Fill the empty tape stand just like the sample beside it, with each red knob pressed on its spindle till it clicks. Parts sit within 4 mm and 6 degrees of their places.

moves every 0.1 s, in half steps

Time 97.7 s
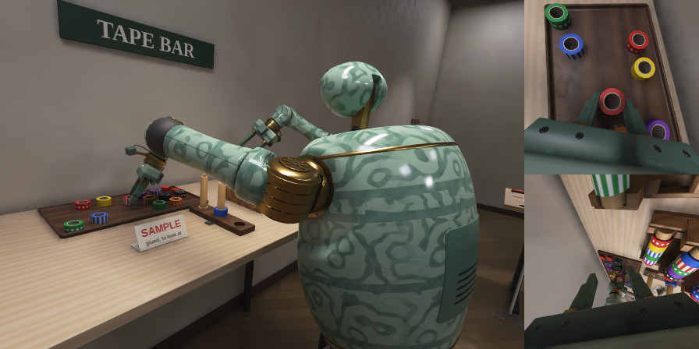C513 R483541535430568479567553448052e584535524 L401578464457587475451500587041e446520409

L545428491
L573430488
L595440484
L605448483500498500500
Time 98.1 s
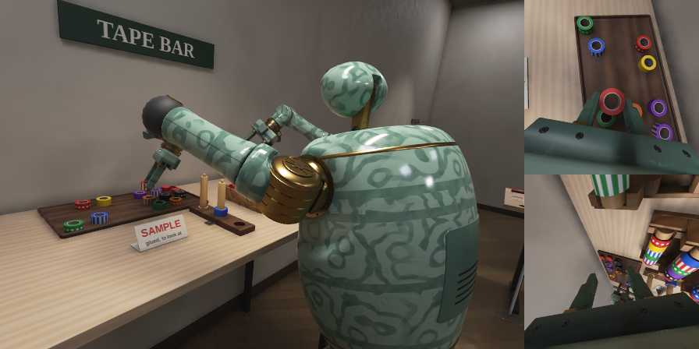C513 R484541535430568479567553448052e584535524 L417564462456586476451499587041e446509404

L607448483
L609448484
L609446484500500498500
L609446482
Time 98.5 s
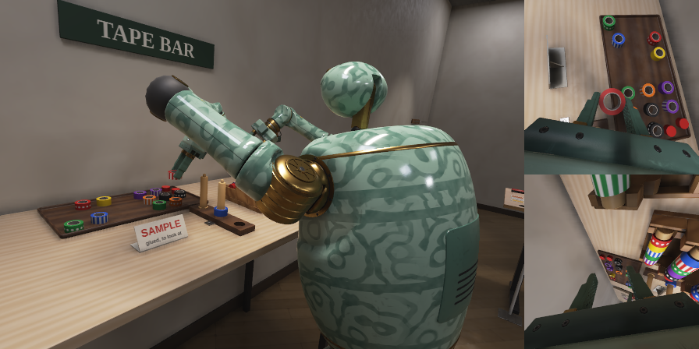C513 R484541535430568479567553448052e584535524 L439553458456586476451499587041e450499400

L609450482
L611458484500498498500
L611468484
L601490484
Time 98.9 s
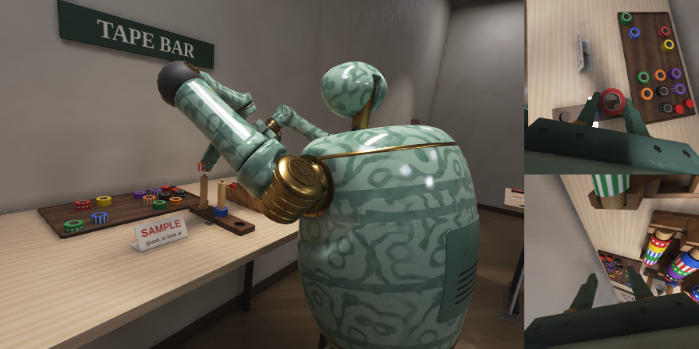C513 R484541535430568479567553448052e584535524 L462545454456586476451499587041e455491401

L585508486
L559516489
L536512495
L518506497
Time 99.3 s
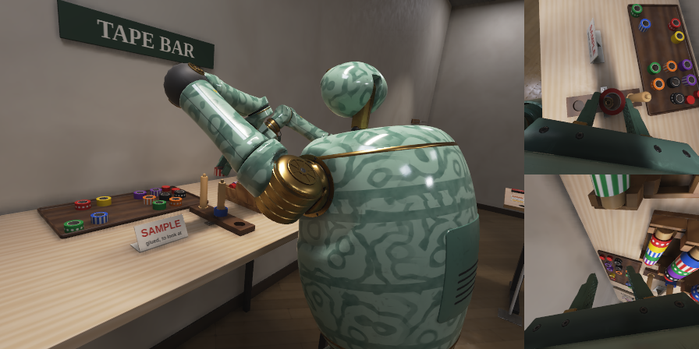C513 R484541535430568479567553448052e584535524 L473548452456586475450500587041e457491405

hold
hold
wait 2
L504512497
L506526497
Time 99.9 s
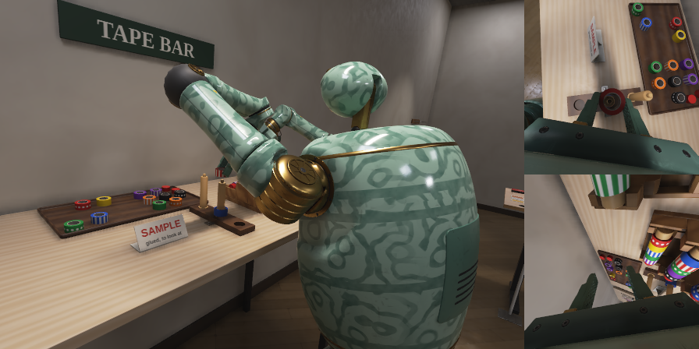C513 R484541535430568479567553448052e584535524 L473549452456587475450500587041e457492406

L504532497
L502536500
L502550500
L502564498
